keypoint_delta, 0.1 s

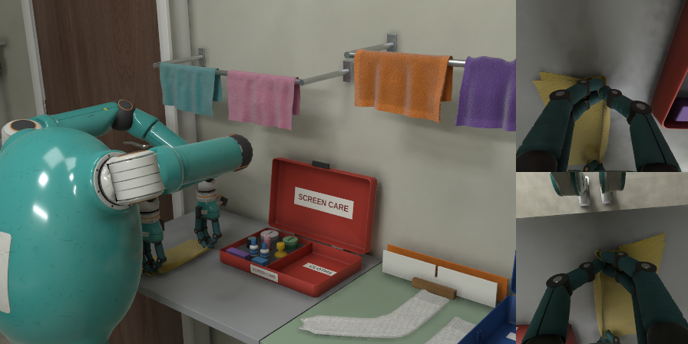R -327 824 1705, 0 100 0, -73 0 68, 0, tips 0 -6 142, 12 6 144, -12 7 145. L -178 824 1862, 0 100 1, 73 0 -69, 0, tips 0 4 146, 12 -7 146, -12 -7 147. Base. Camera 846, -1 31 95, 100 4 0

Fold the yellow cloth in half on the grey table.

R501500500t500514493i500490496m500487494 L501500499500501500500501500t500477486i500518491m500519491
